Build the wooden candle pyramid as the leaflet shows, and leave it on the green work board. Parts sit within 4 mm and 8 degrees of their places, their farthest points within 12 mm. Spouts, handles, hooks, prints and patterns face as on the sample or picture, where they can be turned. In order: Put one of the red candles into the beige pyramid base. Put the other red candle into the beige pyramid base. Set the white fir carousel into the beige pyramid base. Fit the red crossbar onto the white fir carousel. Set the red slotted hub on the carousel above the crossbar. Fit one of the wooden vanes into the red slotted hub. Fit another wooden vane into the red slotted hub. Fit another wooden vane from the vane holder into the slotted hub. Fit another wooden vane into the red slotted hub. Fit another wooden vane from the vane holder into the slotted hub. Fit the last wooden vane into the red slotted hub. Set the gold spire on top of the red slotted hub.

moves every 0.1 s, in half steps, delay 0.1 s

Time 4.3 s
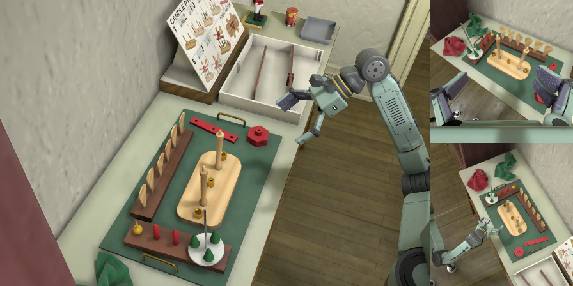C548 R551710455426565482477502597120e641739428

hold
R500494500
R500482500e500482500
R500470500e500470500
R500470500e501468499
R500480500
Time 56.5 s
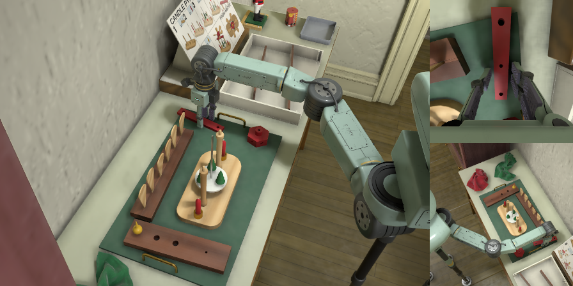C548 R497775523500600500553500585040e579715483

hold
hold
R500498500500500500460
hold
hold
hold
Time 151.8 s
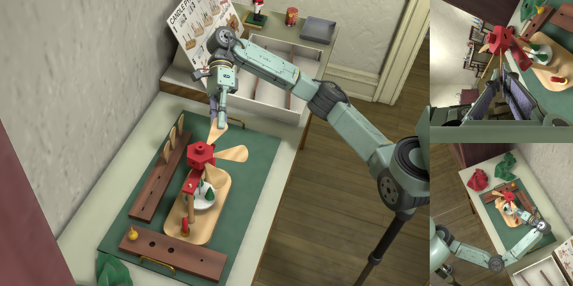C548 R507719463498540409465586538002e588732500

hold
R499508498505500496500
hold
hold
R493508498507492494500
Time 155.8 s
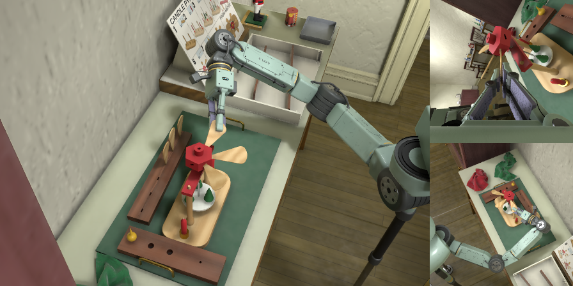C548 R507720461496539408465586537002e589734500

R487506499513484488500
R495510495510494493500
R507518490502516501500
R507516494502512499500
R496510499509496493500
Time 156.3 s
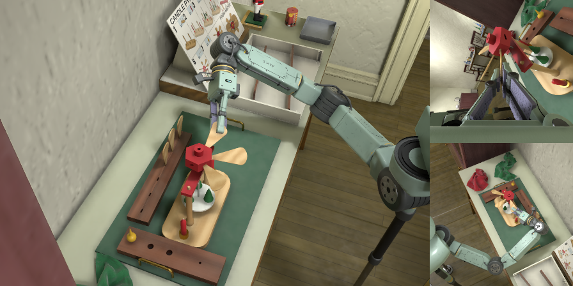C548 R508721460489536407465586538002e594738500

R492508500510490491500
hold
hold
hold
R499510498
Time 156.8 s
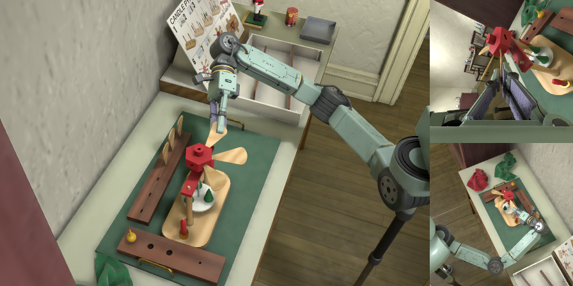C548 R507720460494538408464586537002e591736500

R500506500507500496500
R502500501505500496500
R504496507
R508496512
R511498518502500499500
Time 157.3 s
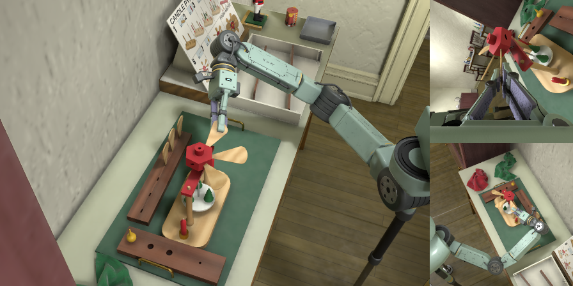C548 R507720461494539408465585539002e591735500

R515498523
R515500525
R515500523
R514500521
R512500521
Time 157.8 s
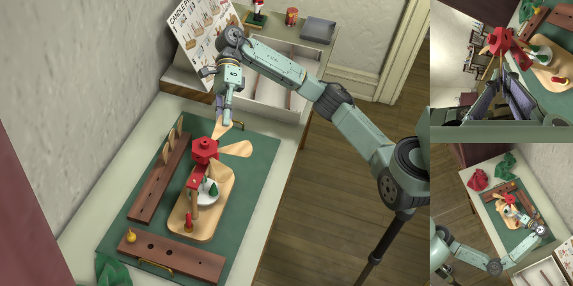C548 R511719466494540408466585539002e593734501

R512500521
R509500516
R505500511
hold
hold
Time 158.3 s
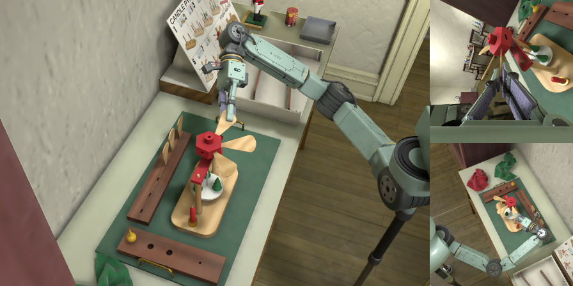C548 R513719470494539408465585539002e595734501

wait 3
R502496499500502500500
R505494494500506500500
R512494490500516500500e545508510
R521496486498528501500
R526496480498534501500
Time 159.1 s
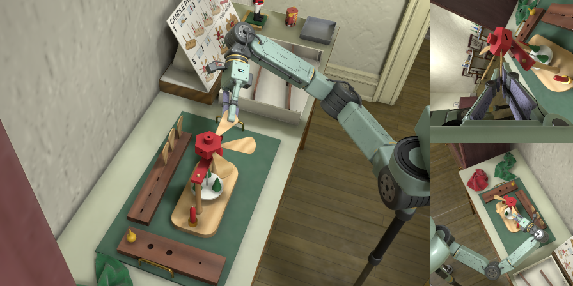C548 R515719469486540410469585543002e599734503

R526498476498536501500
R524498474498538501500
R524498474498538501500
R521498473498538501500
R519500472499538502500
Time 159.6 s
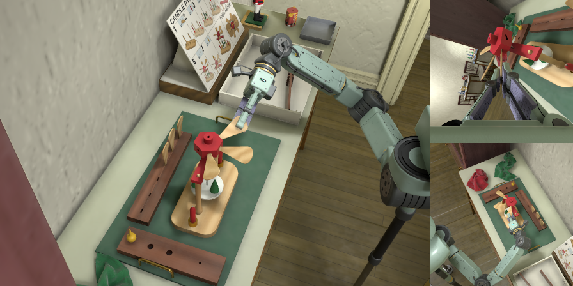C548 R522718462456540420486585550002e622742504

R518500468499538502500
R515498466498538501500
R513498467500536500500
R510498468500536500500
R505500467500538500500
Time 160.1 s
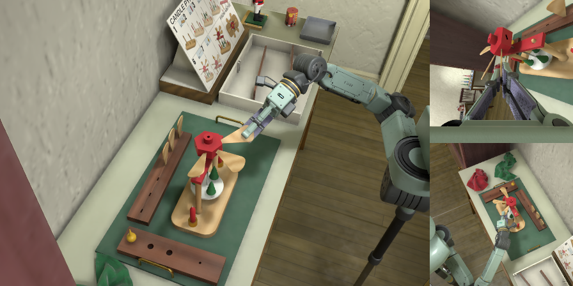C548 R526718453428540443506585552002e646741501

R505502467498536501500
R505504474499528502500
R503506480501520502513
R501504489500512500500
hold
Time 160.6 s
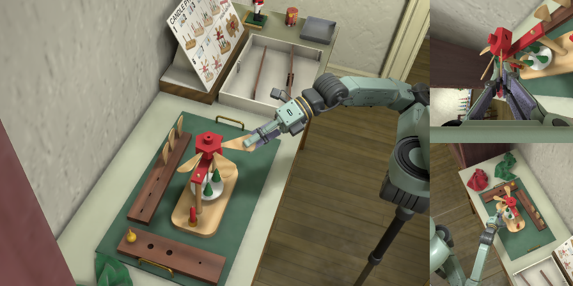C548 R526719446416539462518585549006e655731499

hold
hold
hold
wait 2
R506494507
R513488517
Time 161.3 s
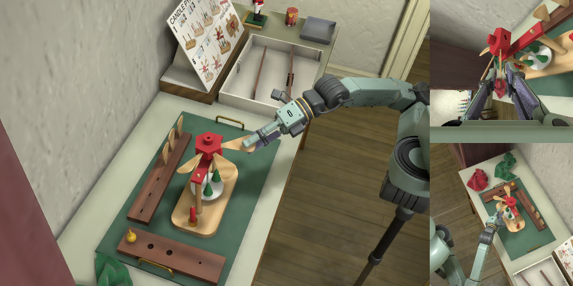C548 R527719446416539462518585549019e656730499

R523480531499500498500
R526474540497502497500
R516478548495506489500
R504486549490510480500
R488492545488512474500
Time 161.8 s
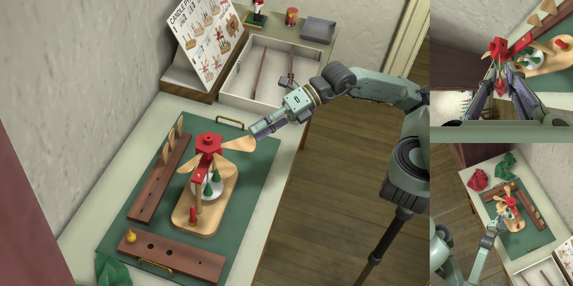C548 R532714456418543463525586546019e660728497

R475498545486514473500
R467504543485516471500
R460510541485516471500
R453512539487516470500
R450516535487516470500
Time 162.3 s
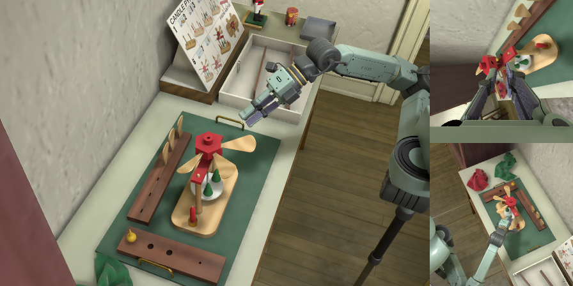C548 R525714467426558467550581531019e652715501

R445518532485516471500
R440522532485516471500
R437526528487518470500
R436528525487518470500
R435530521486516473500
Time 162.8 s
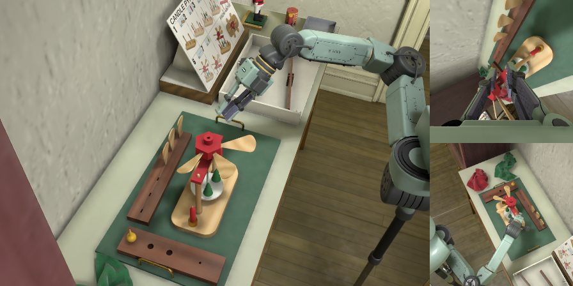C548 R507720477441574468576564509019e628699503

R436532516486516473500
R435534514487516470500
R434536511487516470500
R438540507488516472500
R441542504488516472500
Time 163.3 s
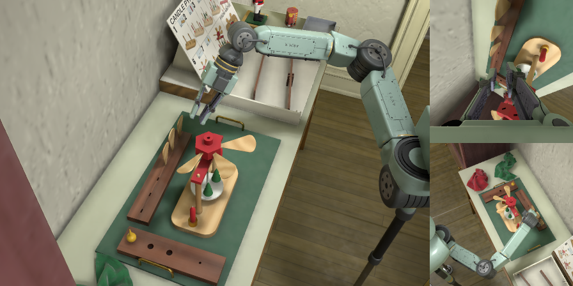C548 R491729480457583464590543492019e607695501

R442544500486516473500
R445546495486516473500
R454544492488516474500
R460540491489514476500
R473532491491510482500
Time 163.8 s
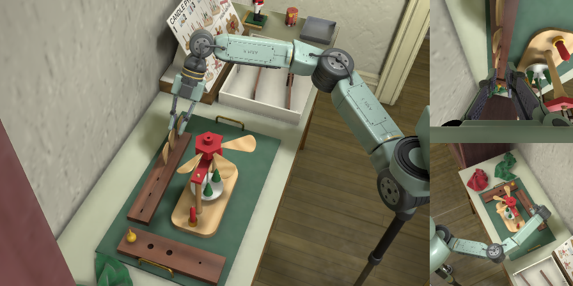C548 R476740480474587458595516474019e581699494

R484520494495508489500
R493508498498504494500
R498502499
hold
hold
